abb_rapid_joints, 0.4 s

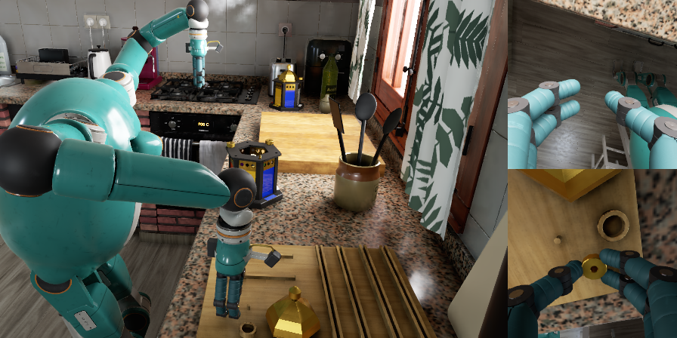R joints 87 110 -87 114 -80 73 -50, 353 -480 45, -1 -3 -100, -34 -94 3, 15, tips 0 -17 145, 12 15 146, -12 15 147. L joints 103 108 -53 118 -56 112 -46, 299 369 281, 0 0 -100, 1 -100 0, 24, tips 0 21 146, 12 -20 146, -12 -20 147. Torso joints 465. Base. Camera 302 -1084 580, 12 91 -40, 99 -12 3
T_ROB_R: MoveAbsJ [87.1,110.4,-87.1,113.6,-79.5,72.9,-49.5], vmax, fine, tool0;
T_ROB_R: g_MoveTo 14.8;
T_ROB_R: Set_thumb [0.0,-16.7,145.1];
T_ROB_R: Set_index [11.5,14.9,146.2];
T_ROB_R: Set_middle [-11.5,15.4,146.5];
T_ROB_L: MoveAbsJ [103.4,108.0,-53.4,118.0,-55.8,111.8,-45.9], vmax, fine, tool0;
T_ROB_L: g_MoveTo 23.8;
T_ROB_L: Set_thumb [0.0,21.0,145.9];
T_ROB_L: Set_index [11.5,-19.9,146.2];
T_ROB_L: Set_middle [-11.5,-19.9,146.7];
Set_torso [464.8];
Set_base [0.0,0.0,0.0];

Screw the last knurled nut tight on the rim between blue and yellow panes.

T_ROB_R: MoveAbsJ [99.2,101.8,-87.9,120.0,-78.6,80.0,-59.3], vmax, fine, tool0;
T_ROB_R: g_MoveTo 0.1;
T_ROB_R: Set_thumb [0.0,-7.8,141.4];
T_ROB_R: Set_index [11.5,8.6,143.6];
T_ROB_R: Set_middle [-11.5,7.4,143.5];
T_ROB_L: MoveAbsJ [103.2,107.9,-53.6,118.0,-55.9,111.7,-46.0], vmax, fine, tool0;
T_ROB_L: g_MoveTo 23.7;
T_ROB_L: Set_thumb [0.0,20.9,145.9];
T_ROB_L: Set_index [11.5,-20.2,146.2];
T_ROB_L: Set_middle [-11.5,-19.2,146.2];
Set_base [0.0,-0.1,0.0];
